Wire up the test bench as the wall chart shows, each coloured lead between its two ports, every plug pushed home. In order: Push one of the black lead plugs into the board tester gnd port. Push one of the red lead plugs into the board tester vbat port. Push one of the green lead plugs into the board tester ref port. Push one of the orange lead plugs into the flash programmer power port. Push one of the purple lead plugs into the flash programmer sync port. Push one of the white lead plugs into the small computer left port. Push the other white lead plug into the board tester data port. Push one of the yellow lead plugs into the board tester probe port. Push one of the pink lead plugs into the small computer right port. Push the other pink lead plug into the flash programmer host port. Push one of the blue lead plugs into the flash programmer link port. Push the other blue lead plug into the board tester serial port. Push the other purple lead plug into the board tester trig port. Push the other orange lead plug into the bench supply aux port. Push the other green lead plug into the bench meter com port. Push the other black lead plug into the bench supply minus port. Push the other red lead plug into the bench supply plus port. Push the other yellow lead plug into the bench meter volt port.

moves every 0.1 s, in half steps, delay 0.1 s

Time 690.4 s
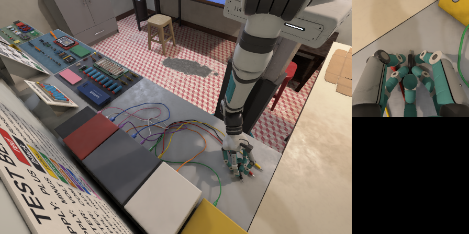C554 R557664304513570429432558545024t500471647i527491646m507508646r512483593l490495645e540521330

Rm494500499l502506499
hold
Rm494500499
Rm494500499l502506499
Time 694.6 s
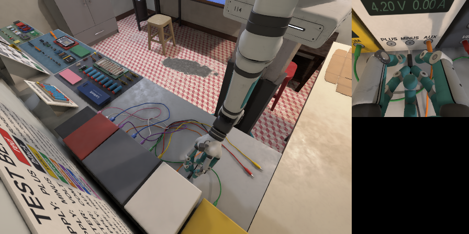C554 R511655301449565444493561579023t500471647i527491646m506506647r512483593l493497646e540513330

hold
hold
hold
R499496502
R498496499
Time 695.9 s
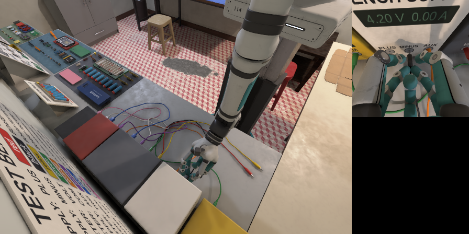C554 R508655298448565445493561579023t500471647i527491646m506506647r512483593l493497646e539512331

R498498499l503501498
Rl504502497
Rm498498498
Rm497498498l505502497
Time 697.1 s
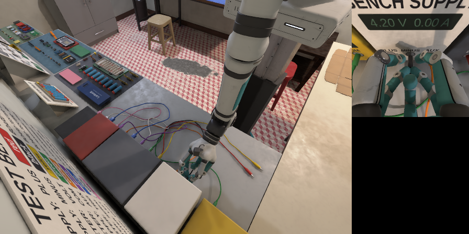C554 R507655296451562439486564576022t500471647i527491646m503507646r512483593l492498646e536514332

R488492485
R486494485l506499497
R486494485
R487496483
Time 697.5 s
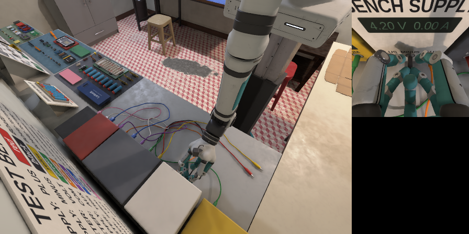C554 R506654296451562439487563576023t500471647i527491646m502508646r512483593l491499646e536513332

R490498486m499492496
R496498494m500495498
R500498500l505499498
R505500504
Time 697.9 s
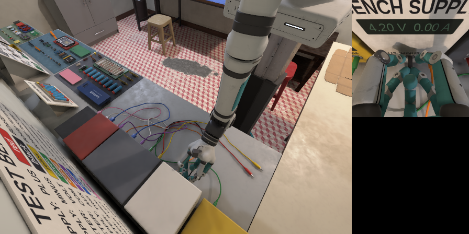C554 R506654295451562439486564576022t500471647i527491646m502507646r512483593l491498646e536514332

R506500506
R506498508m498496498l503501498
Rm498496498l503501498
R502498505
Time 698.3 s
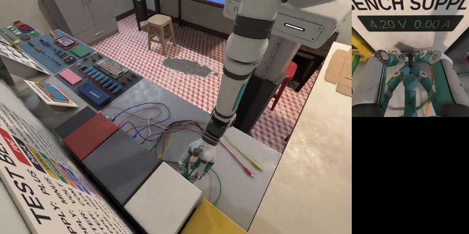C554 R506655296450561439486564575022t500471647i527491646m505506646r512483593l493496646e536514332

hold
Rm501503501l496501501
hold
Rm501503500l495501501
Rm501503500
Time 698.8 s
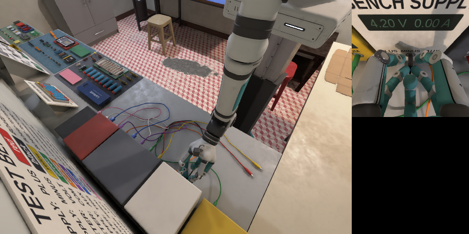C554 R507655296450561439486564576023t500471647i527491646m506507647r512483593l492496646e536514332

Rm502503500
Rm501502500
hold
hold
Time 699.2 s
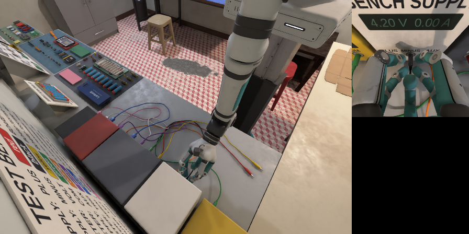C554 R507655296450562439486564576025t500471647i527491646m507510647r512483593l489497647e536514332

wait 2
R502492505
R508486509
R516480516500496500500
R526476524500492500500
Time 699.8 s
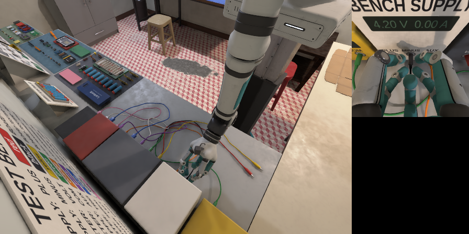C554 R508653297451562439486564575025t500471647i527491646m507510647r512483593l489497647e537513332

R540474531500484500500
R550476534499478502500
R555482531500470500500
R557490524498464499500
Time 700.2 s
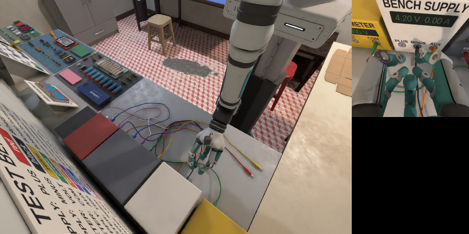C554 R517648303459562433476564573025t500471647i527491646m507510647r512483593l488497647e536509333

R556496517498462499500
R552500514500462500500
R551502511500460500500
R551502511501460498500
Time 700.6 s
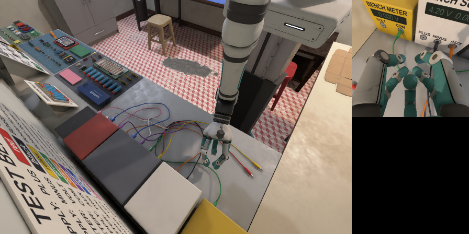C554 R529648306479562424456563564026t500471647i527491646m507510647r512483593l488497647e532509335

R552502509501460498500
R550502509500460500500
R550502509500460500500
R550502509501462498500
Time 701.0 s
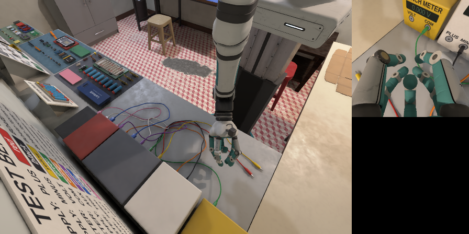C554 R541648307501562422440563549026t500471647i527491646m507510647r512483593l488497647e527510338

R550504509501462498500
R549508506500460500500
R547514504502460501500
R546516503502462501500
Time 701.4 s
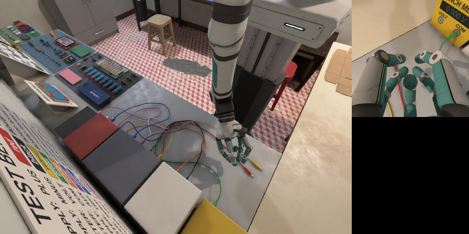C554 R552650309523563426428563531026t500471647i527491646m507510647r512483593l488497647e526511339

R539518503502466501500
R533518503502470501500
R523512501502478501500
R514506503500486500500
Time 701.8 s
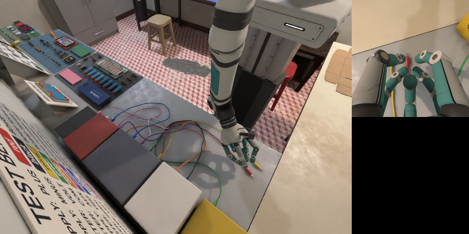C554 R561654309539564434422562514026t500471647i527491646m507510647r512483593l488497647e527513338

R508502503
hold
hold
hold
R500512500501498498500
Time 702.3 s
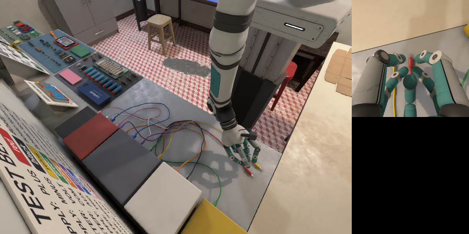C554 R562655309542564436422562511026t500471647i527491646m507510647r512483593l488497647e527514338

R501524498501496498500
R501532496
R502534494500498500500
R506526496
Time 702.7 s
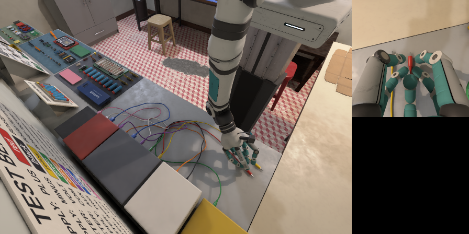C554 R562659308544564437422562509026t500471647i527491646m507510647r512483593l488497647e527518337

R505516498
R503508499
R502504501
hold
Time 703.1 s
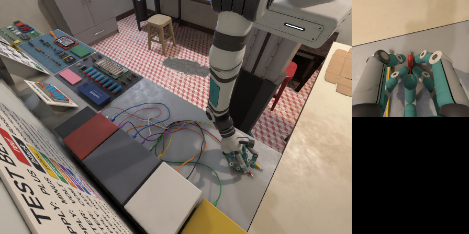C554 R563664307544564437422562509025t500471647i527491646m507509646r512483593l489496646e529523336

Rm499503501l498501501
Rm499504502l496501502
Rm498506502l496502502
Rm494500499l502505499
Rm494500499
Rl502506499
R499502502m494500499l502505499
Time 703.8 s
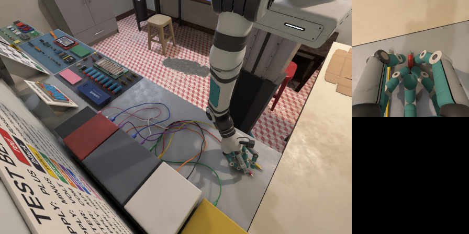C554 R563664307544564437422562509023t500471647i527491646m505507646r512483593l491497646e529523336

Rm495500499
Rm495500499l502504499
hold
hold
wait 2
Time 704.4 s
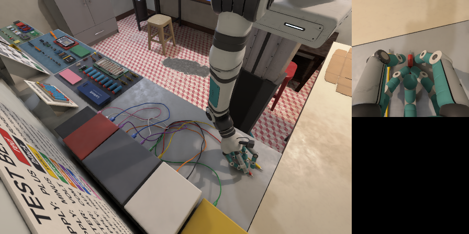C554 R563664307544564437422562509023t500471647i527491646m504506646r512483593l492497646e529523336

hold
R501496503
R501488503
R501478503m499497499l503500499
R499472502
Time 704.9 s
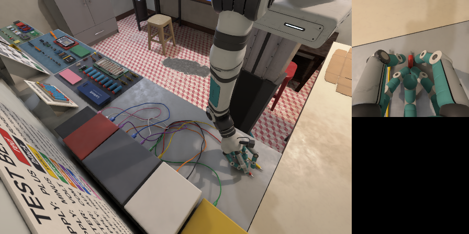C554 R563663307544564437422562509023t500471647i527491646m503508646r512483593l491499646e529522336

R499474504m500496499
R499480504m499498499l503501499
Rl502501499
hold
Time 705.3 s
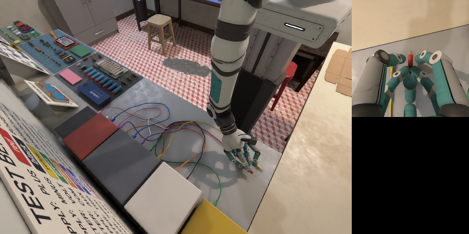C554 R563658307544564437422562509023t500471647i527491646m505506647r512483593l492497647e529517336

hold
R501498503
hold
R497496501500504500500
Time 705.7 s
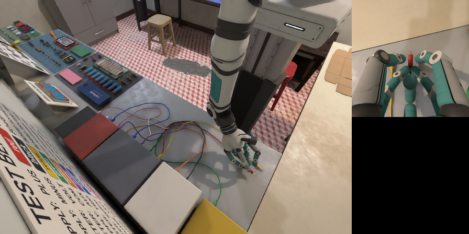C554 R563658307544564437422562509023t500471647i527491646m505506647r512483593l492497647e529517336

R493496502500510500500
R491494501500516500500
R489492501498522499500
R485490499498528499500
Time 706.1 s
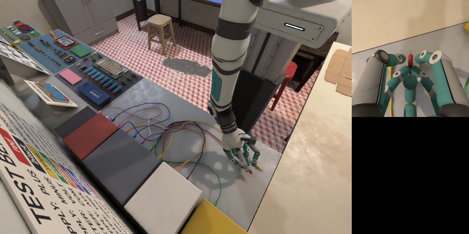C554 R562658307540564434423562514023t500471647i527491646m505506647r512483593l492497647e529517336

R481490500498534499500
R479490499497536501500
R478490501497538501500
R477490500498538499500
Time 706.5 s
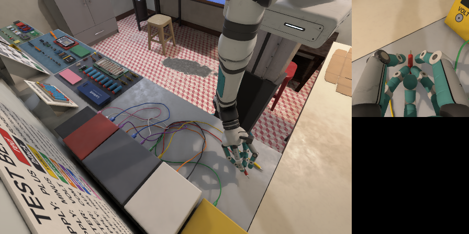C554 R558656306524563426429563531023t500471647i527491646m505506647r512483593l492497647e532517334

R475490498498538499500
R470492496497538501500
R467494497497538501500
R463494496497538501500
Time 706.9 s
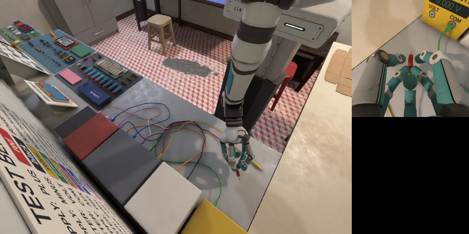C554 R551654305502562422440564549023t500471647i527491646m505506647r512483593l492497647e538517331

R460494495499538502500
R458496494499538502500
R458496494497538501500
R456496493497538501500
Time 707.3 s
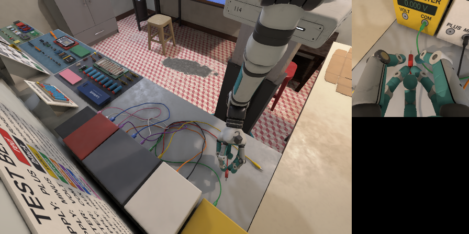C554 R542653303480562424456564563023t500471647i527491646m505506647r512483593l492497647e545516328

R453498488499536502500
R451500483499534502500
R448502478499528502500
R450504474499522502500
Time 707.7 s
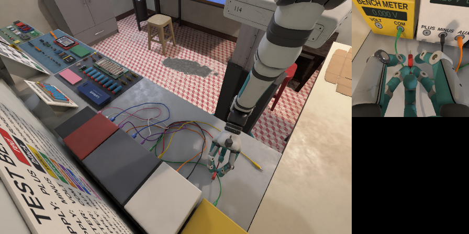C554 R532653300461560431473564572023t500471647i527491646m505506647r512483593l492497647e550516326

R452504473500516500500
R460504476500510500500
R469502479500506500500
R482502485
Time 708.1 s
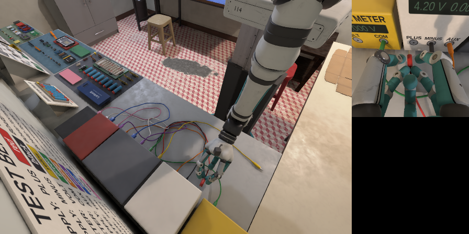C554 R521655294452560436482565574023t500471647i527491646m505506647r512483593l492497647e548516327

R490498492
R496498499
hold
hold
